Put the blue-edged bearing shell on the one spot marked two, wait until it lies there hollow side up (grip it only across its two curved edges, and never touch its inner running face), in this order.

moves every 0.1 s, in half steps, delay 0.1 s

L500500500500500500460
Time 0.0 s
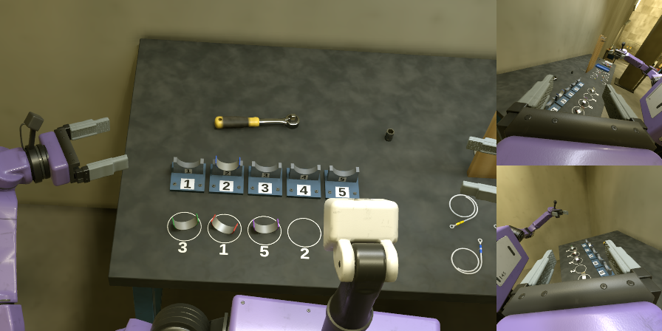C554 R618801476403507525525498597094e686813381 L458804482591507542542488410094e421835384

L506504505499502503460
L517512515498504508460
L534522528498510516490
L547534541497514524500
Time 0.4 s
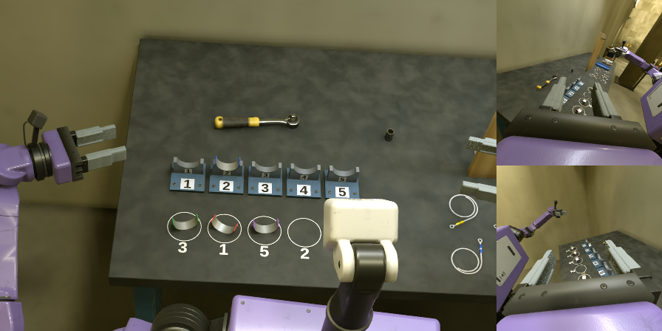C554 R618801476403507525525498597094e686813381 L460806484591511539540489409048e420833386

L558544553499516530500
L564552558498518536500
L566558561498518536500
L564560563497520538500
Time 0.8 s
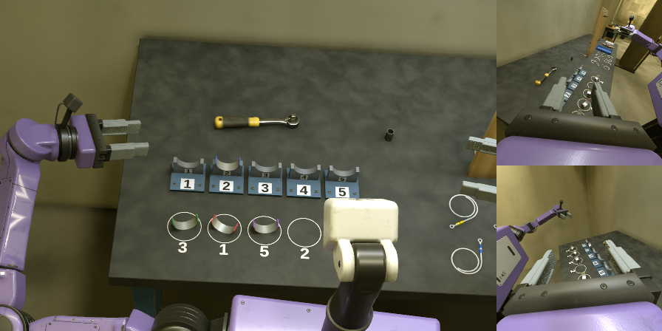C554 R618801476403507525525498597094e686813381 L471815494591530528531495405048e419821397

L562564562497520538500
L561566560497520538500
L559570559497518538500
L558572557497518538500
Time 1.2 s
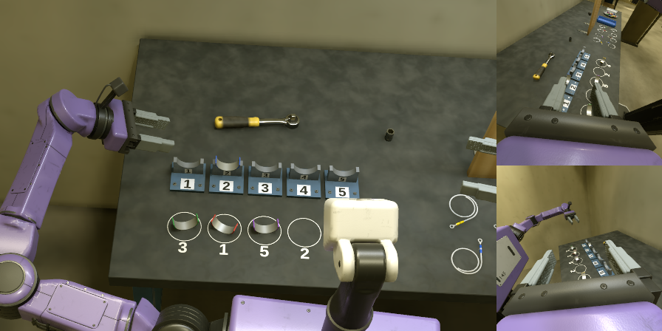C554 R618801476403507525525498597094e686813381 L483827504585551516519499402048e423807413

L554576555497518538500
L553580553498520536500
L549582547498520536500
L546582539498518536500
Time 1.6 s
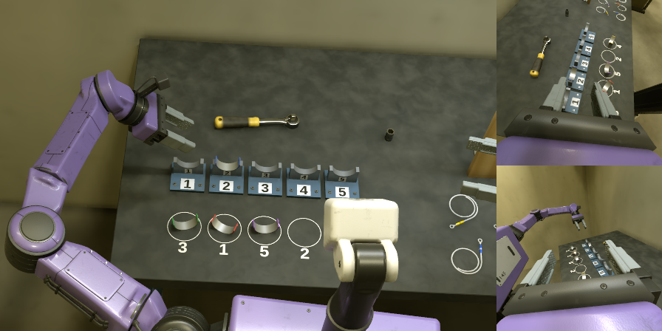C554 R618801476403507525525498597094e686813381 L491839513574567506508500400048e430800426

L539576529499514530500
L531568520499510520500
L522554511501504512500
L513540505
